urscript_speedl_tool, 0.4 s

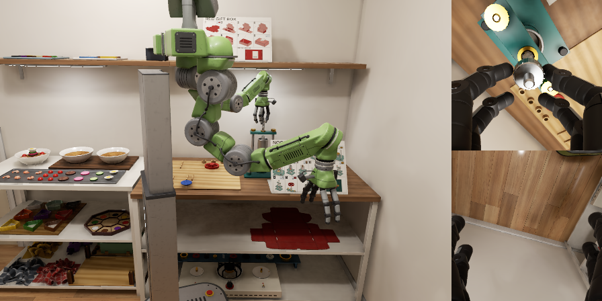R 325 508 959, 0 100 0, -32 0 95, 126, tips 18 -74 147, 18 74 147, -18 74 147, -18 -74 147. L 223 402 1882, -1 100 0, -60 -1 -80, 29, tips 18 22 148, 18 -22 147, -18 -22 147, -18 22 147. Base. Camera 1522, 0 30 95, 100 -1 0

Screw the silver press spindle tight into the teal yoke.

speedl(in_tool([0.000, 0.000, 0.000, 0.00, 0.00, 0.00]), a=5) # right
rq_move(0) # right
set_thumb([0.000, 0.000, 0.000]) # right
set_index([0.000, 0.000, 0.000]) # right
set_middle([0.000, 0.000, 0.000]) # right
set_ring([0.000, 0.000, 0.000]) # right
speedl(in_tool([0.006, -0.022, -0.001, 0.00, -0.01, 1.33]), a=5) # left
rq_move(238) # left
set_thumb([0.000, -0.048, -0.028]) # left
set_index([0.000, 0.075, -0.039]) # left
set_middle([0.000, 0.072, -0.038]) # left
set_ring([0.000, -0.073, -0.040]) # left
set_base([0.000, 0.000, 0.000])
